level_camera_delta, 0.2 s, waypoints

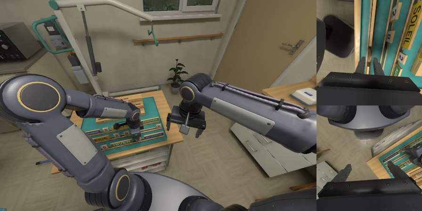R 103 408 241, 0 100 0, -96 0 27, 110. L -127 610 331, 0 100 0, -25 0 97, 24. Base. Camera 1433, 0 72 69, 100 0 0

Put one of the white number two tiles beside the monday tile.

R500500500500500500500 L499502500 B500500500
